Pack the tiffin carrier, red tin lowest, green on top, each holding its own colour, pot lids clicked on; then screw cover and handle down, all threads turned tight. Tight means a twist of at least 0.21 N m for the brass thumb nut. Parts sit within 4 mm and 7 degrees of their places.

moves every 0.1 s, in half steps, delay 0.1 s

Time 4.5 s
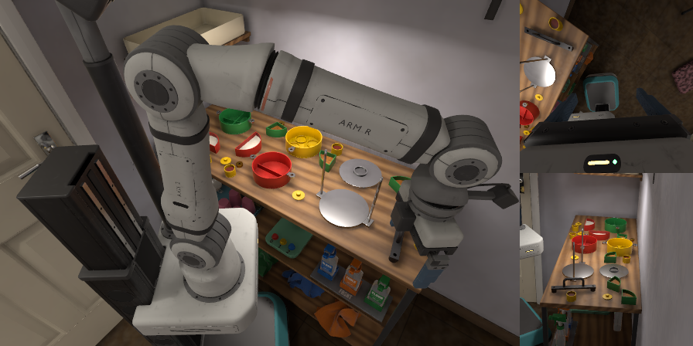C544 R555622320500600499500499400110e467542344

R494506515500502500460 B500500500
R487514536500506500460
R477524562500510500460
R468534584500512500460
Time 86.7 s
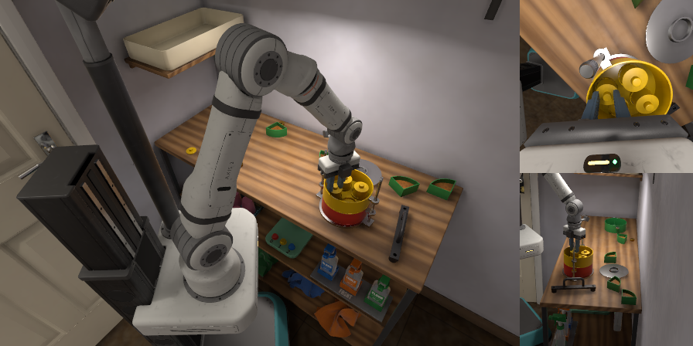C544 R545676410500600500594500535025e491551373

R500468500
R495460502
R484464506
R460474517502498501500
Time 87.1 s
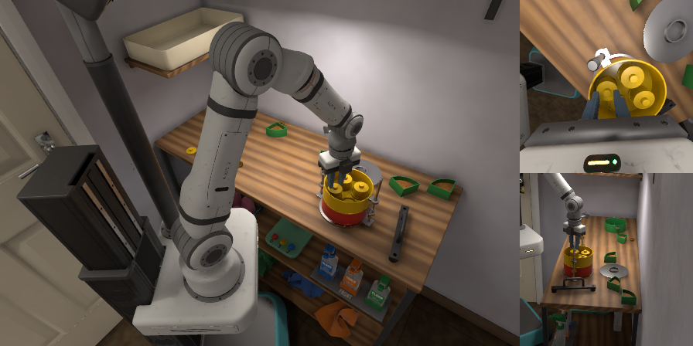C544 R545670411500600500594500535025e487549370

R435482529504494502500
R409490544507492503500
R393496556509492504500
R383502563509490504500
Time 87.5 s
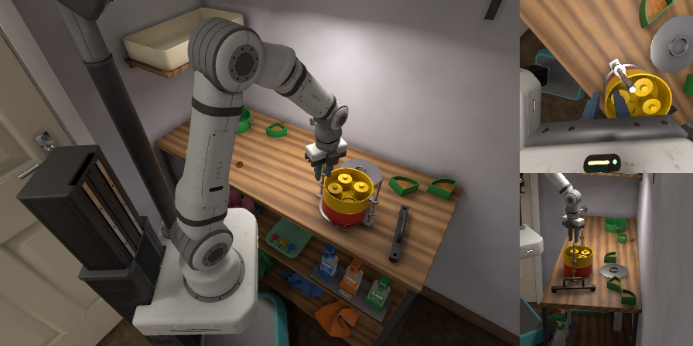C544 R530667417499600504592500538025e477546369

R381506568509490504500
R382508571508488506500
R384512572508488506500
R386516573510488507500
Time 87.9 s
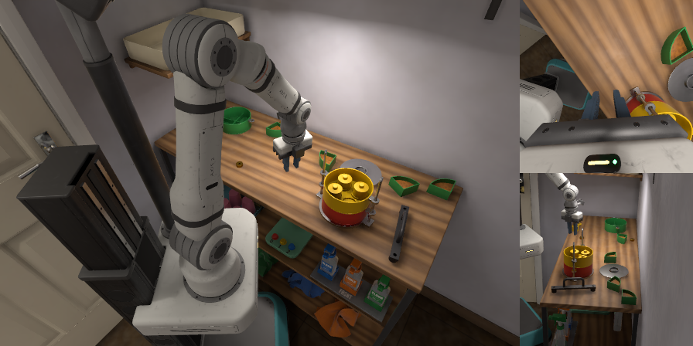C544 R506668431496600509589500545025e470545371

R388518573510488507500
R389518576510486507500
R388520578510486507500
R388520578510488507500
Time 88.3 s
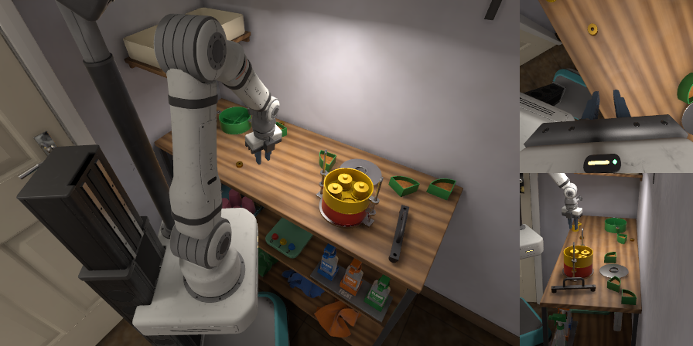C544 R483672446491599514585500553025e465547378

R390522579510488507500
R390522579509486508500
R390522579508486508500
R390522579508486508500
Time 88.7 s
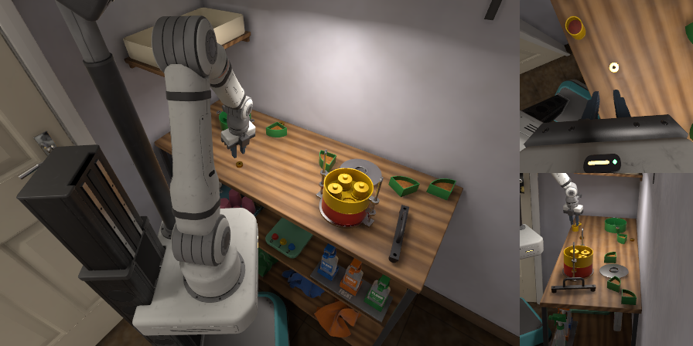C544 R461676461485597519579500561025e459551390

R390524579509486508500
R392524579509486508500
R392526579509488508500
R390526579509488508500
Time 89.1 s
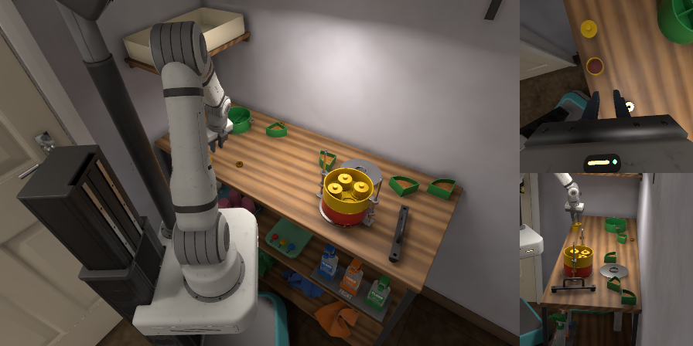C544 R439681477479595522573500568025e451558402

R392526579508486508500
R398526576508486508500
R408528567508488508500
R430526550506492507500
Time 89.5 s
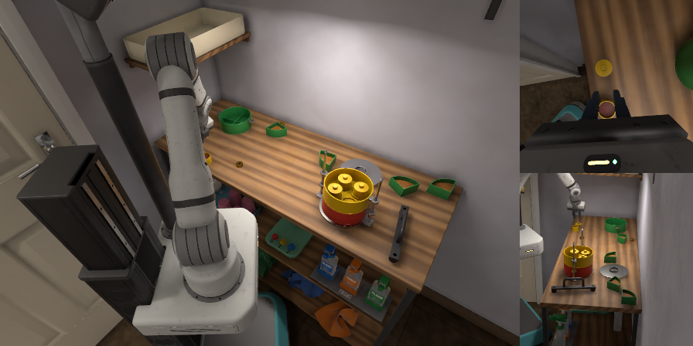C544 R417687492472593525567500575025e443567413

R452522536505494504500
R475516522
R489512510
R496506505
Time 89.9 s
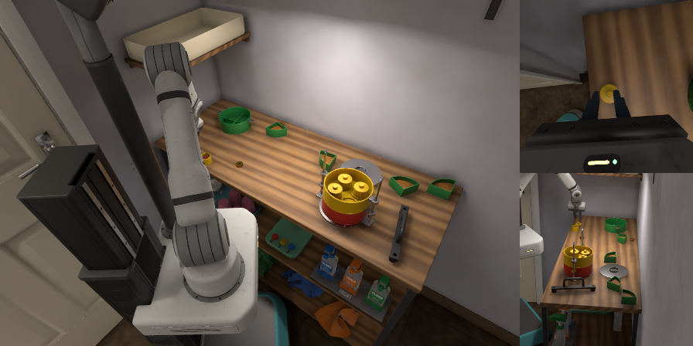C544 R408691498469592526564500577025e439572418

hold
hold
hold
R506512502
R507524505
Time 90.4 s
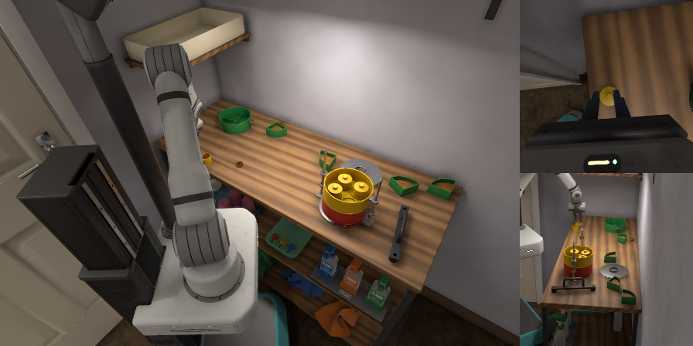C544 R408692499469592526564500577025e439573418

R507534505
R501532503
R500526500
R500516500
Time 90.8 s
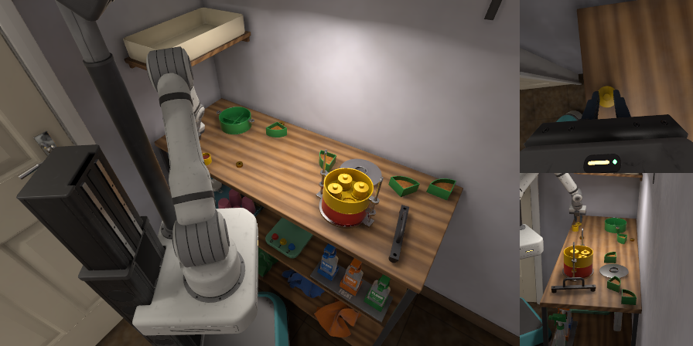C544 R409698499469592526564500577025e439576422

hold
hold
hold
R500500500500500500475
hold
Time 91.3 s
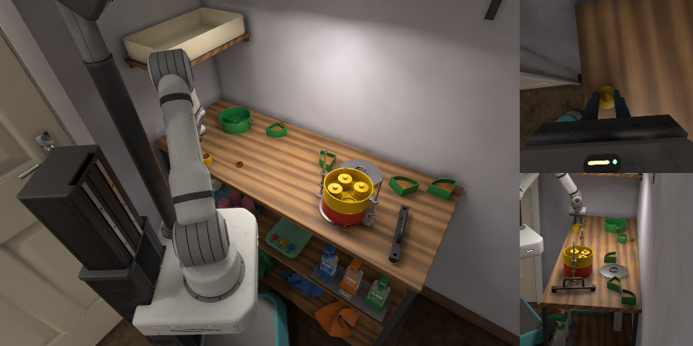C544 R409700499469592526564500577025e439577422

hold
hold
hold
hold
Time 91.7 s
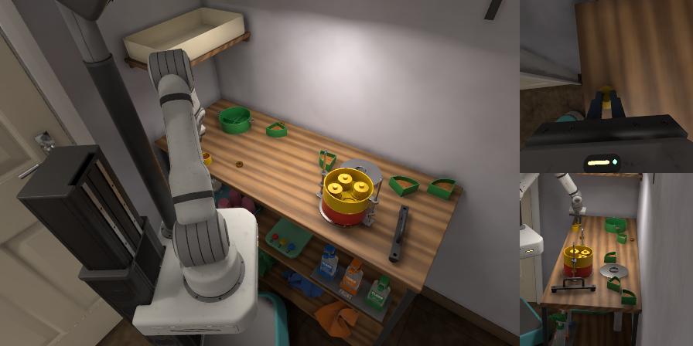C544 R409700499469592526564500577014e439577422

R503490499
R503476497
R512464488
R530456471
R551454452
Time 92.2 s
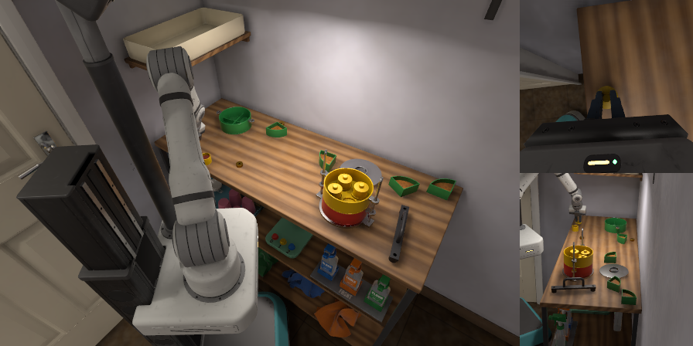C544 R410695498469592526564500577013e441572418

R568454434
R566464433
R554476445
R537490464
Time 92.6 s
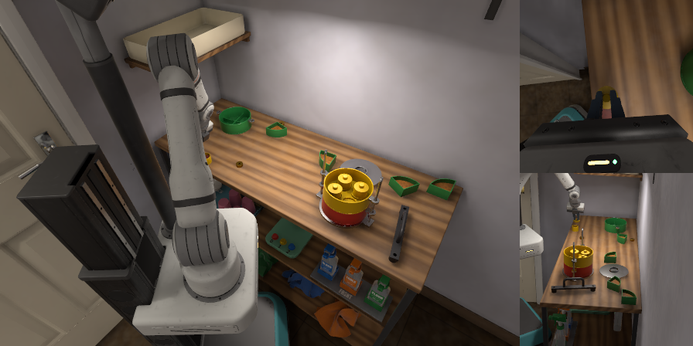C544 R423686486469591526564500577013e448562408

R522500479
R509502489
hold
hold
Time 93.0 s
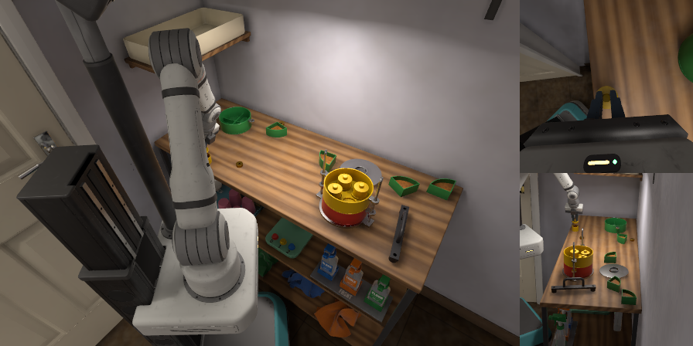C544 R427686481469592526564500577013e449560406

hold
R503514503
R505526504
R503532503
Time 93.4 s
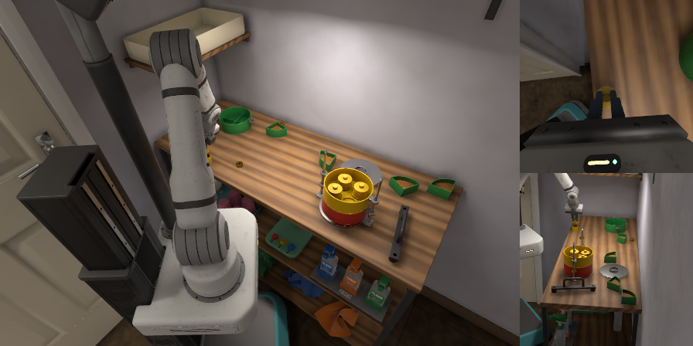C544 R428688482469592526564500577013e450562408

R502526501
R501522498
R500520500
R500518500
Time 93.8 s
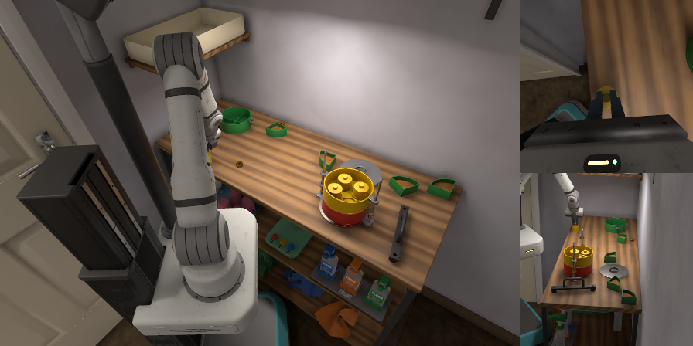C544 R428693482469592526564500577013e449564411

R500522500
R500524500
hold
hold
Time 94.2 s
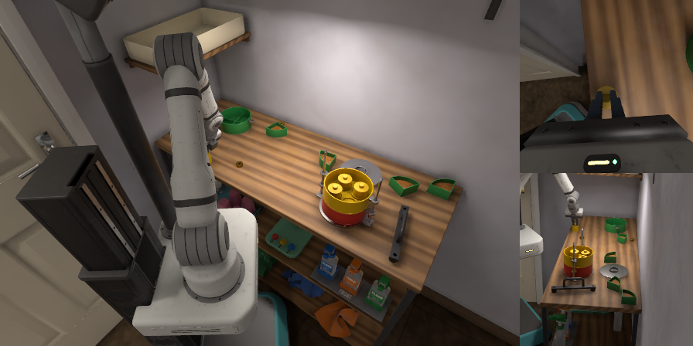C544 R428693482469591527564499577013e449564411

R500504500
R501488498
R509472493497504501500
R524460484500508500500
R553460468500514500500
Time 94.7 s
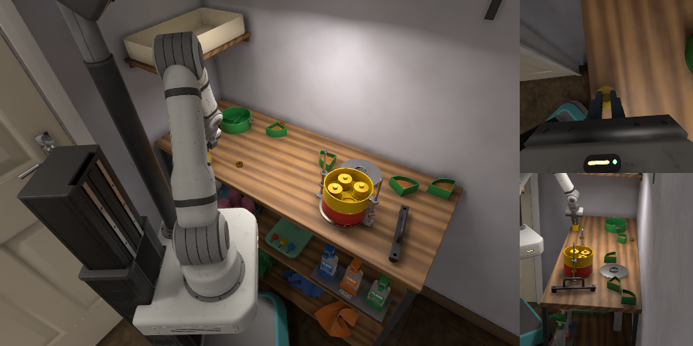C544 R429689481469591526565500576014e451561407

R576460455500522500500
R594460443500528500500
R602462435500530500500
R607466433500532500500
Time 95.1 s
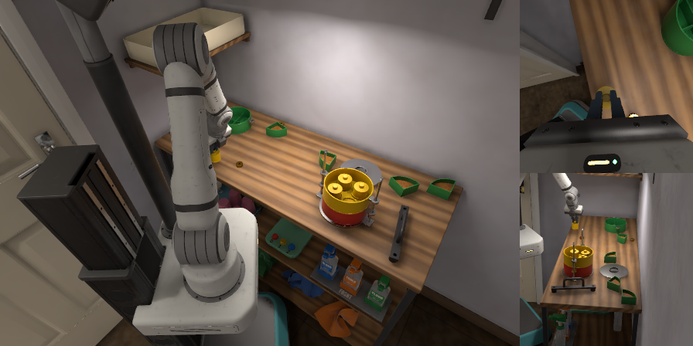C544 R445681472474591531576500564014e458553394

R611466430500532500500
R611468430498532499500
R611468430498532499500
R610470432498532499500
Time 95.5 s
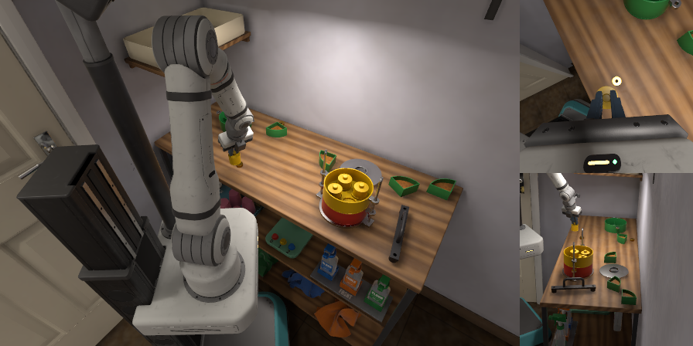C544 R467674458481591536589500546014e464547379

R612470433500532500500
R613470431499534497500
R613470429499534497500
R611470430498532499500
